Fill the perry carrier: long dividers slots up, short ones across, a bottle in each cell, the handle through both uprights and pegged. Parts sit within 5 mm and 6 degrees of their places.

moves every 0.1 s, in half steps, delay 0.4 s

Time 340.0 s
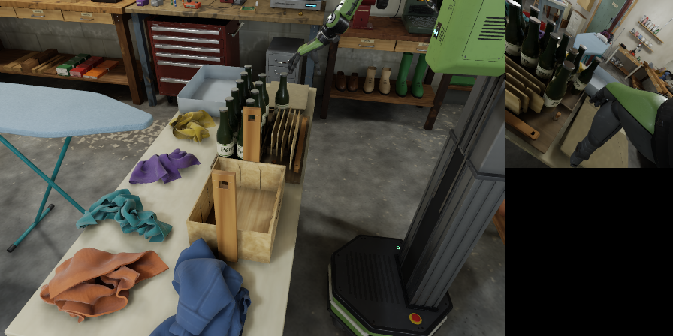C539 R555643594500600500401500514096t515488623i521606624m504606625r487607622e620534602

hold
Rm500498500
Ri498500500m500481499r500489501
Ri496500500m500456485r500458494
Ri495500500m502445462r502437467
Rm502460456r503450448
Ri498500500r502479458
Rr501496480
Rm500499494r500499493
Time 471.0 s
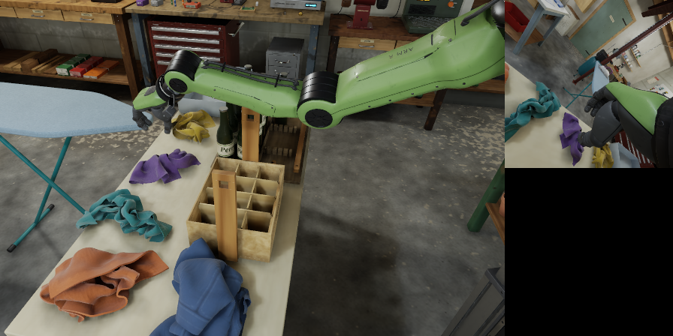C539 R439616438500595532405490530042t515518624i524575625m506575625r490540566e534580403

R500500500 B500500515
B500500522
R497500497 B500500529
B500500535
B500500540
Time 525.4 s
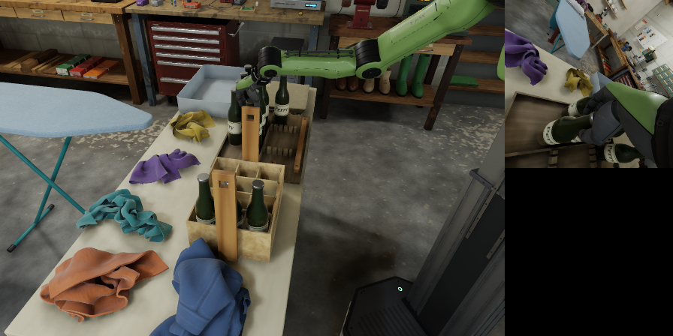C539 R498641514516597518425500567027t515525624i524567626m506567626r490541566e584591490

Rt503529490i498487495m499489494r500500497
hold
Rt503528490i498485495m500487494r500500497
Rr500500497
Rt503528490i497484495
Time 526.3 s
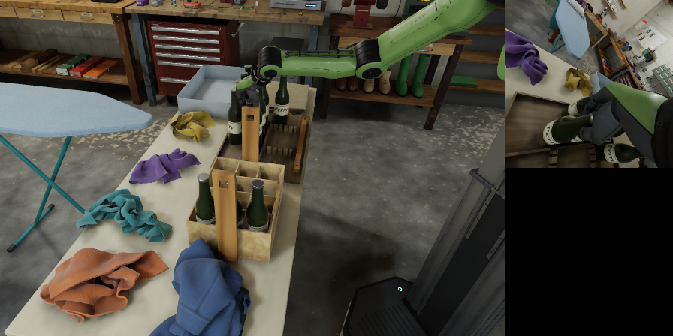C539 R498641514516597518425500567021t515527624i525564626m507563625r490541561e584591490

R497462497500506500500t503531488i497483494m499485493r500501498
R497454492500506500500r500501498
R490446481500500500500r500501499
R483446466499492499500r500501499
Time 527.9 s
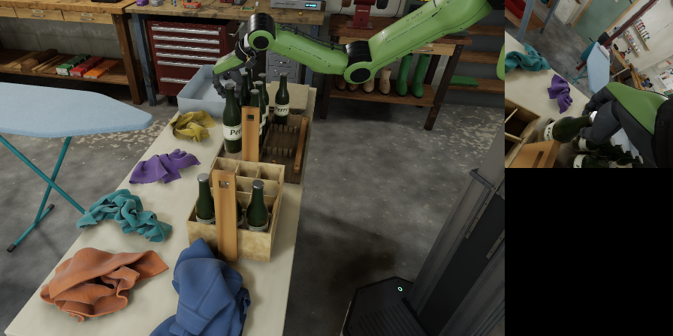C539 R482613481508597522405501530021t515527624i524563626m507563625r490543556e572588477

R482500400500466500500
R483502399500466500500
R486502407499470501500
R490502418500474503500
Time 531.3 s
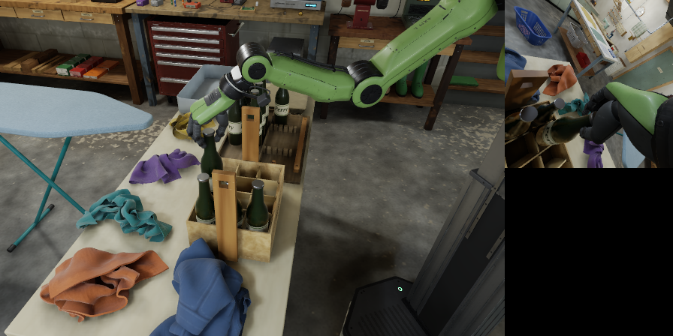C539 R473619427492597523406500465021t515527624i525563626m507563626r490544556e567589444

R503550500
R503538500501498501500
R501524499
R503516497
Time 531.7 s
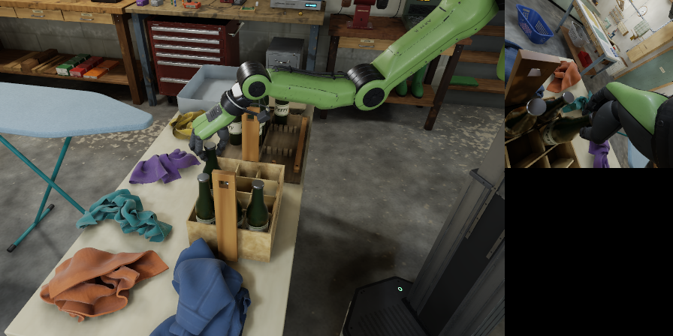C539 R473630427492597523407501464021t515527624i525563626m507563626r490544556e569591444

R501508499
R501504499500500500500
hold
hold
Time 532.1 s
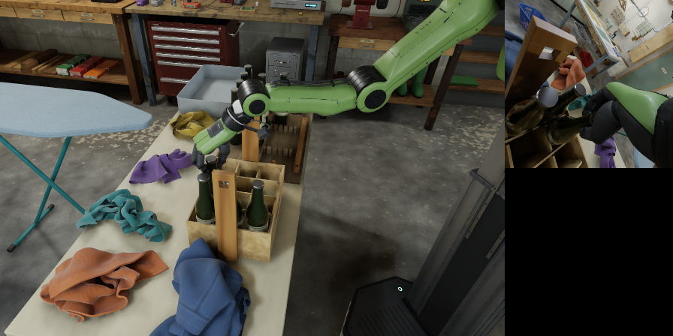C539 R473640427491597523407500463021t515527624i525563626m507563626r490544556e570592444

hold
R503500500t504524492i497487496m499489496
Rt501508498i499495499m500496499
Rt500499500i500501500m500501500
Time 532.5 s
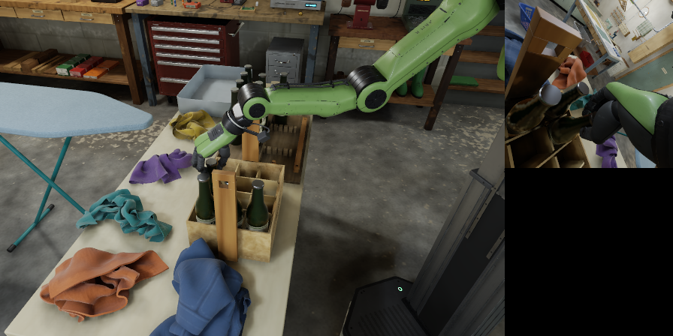C539 R473642427491597523407500463021t515527624i525563626m507563626r490544556e570592444

Rt500498500i500502500m500502500
Rt500498500i500503500m500503500
Rt500497500i500504500m500504500
Rt500494499i499507499m500508499r500498504
Rt500496500m500506500r500497506
Rt500499500m500503500r500497507
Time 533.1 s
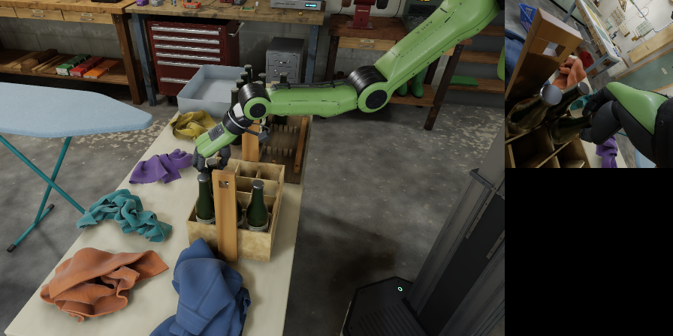C539 R473642427491597523407500463025t515525625i525565626m507564626r490544556e570593444

Ri499501500r500499505
Rt500499500i499503500m500503499r500500504
R500490500
R500478500
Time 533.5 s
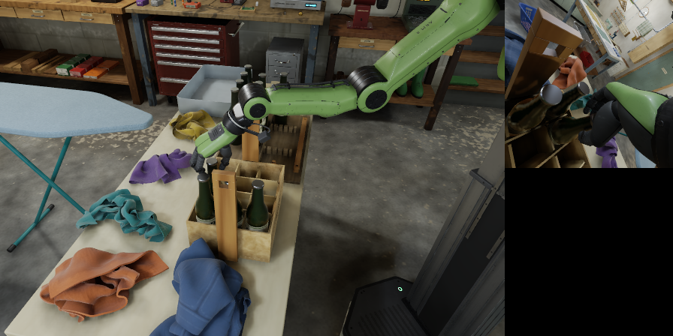C539 R473642427491597523407500463037t515520624i525571625m507572625r490541559e570593444

R499466501500502500500
R497460503
R495454512499506501500
R493452526499510501500
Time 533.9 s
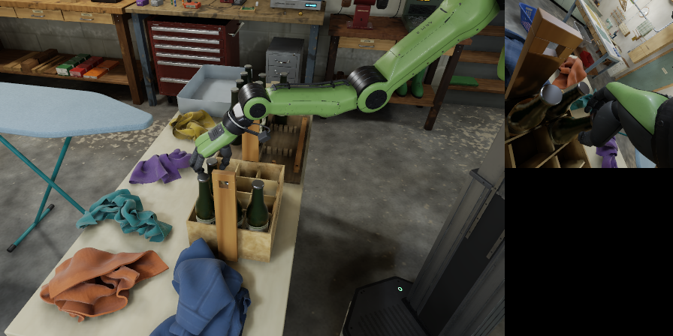C539 R473641427491597523407500463040t515519624i524574625m507574625r490540565e570593444

R487458547500514500500
R481462566500520500500
R480466582500524500500
R482466592500526500500
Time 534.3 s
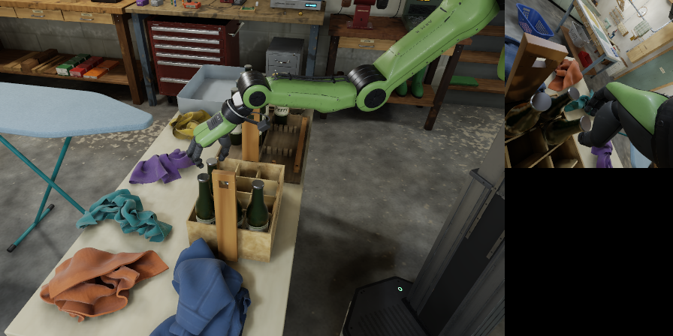C539 R473633428491597523406500465041t515519624i523575625m507575625r490540566e570592445

R484468596499526501500
R487468596500528503500
R490466598500528503500
R493466598500528503500
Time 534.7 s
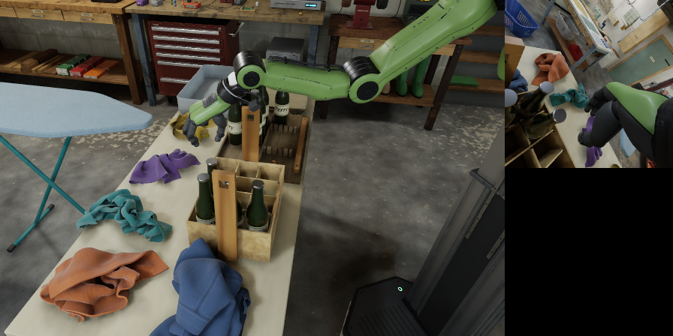C539 R469625441494597523402499478041t515519624i523575625m507575625r490540566e566589451

R493466598500528503500
R495466595499526504500
R498470587499524504500
R500474572499520504500
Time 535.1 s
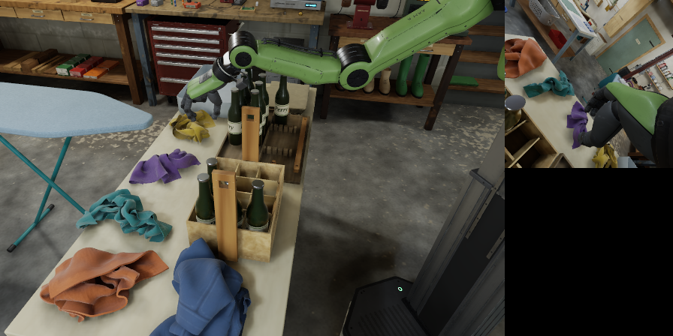C539 R466618460497597524400498498041t515519624i523575625m507575625r490540566e563584460

R500480551500514503500
R502486534500510503500
R502492518
hold
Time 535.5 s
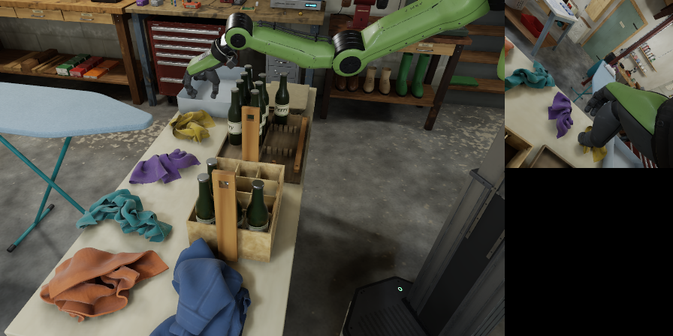C539 R464612480499597523402495517041t515519624i523575625m507575625r490540566e561578469

hold
hold
hold
hold
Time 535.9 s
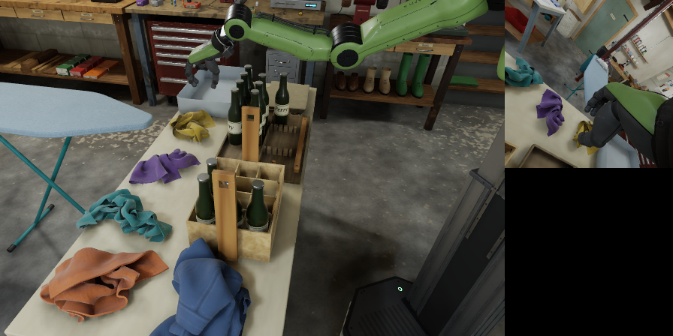C539 R464608488499597522403493525041t515519624i523575625m507575625r490540566e561576472

R499502499
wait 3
B500500502
B500500509
B500500519
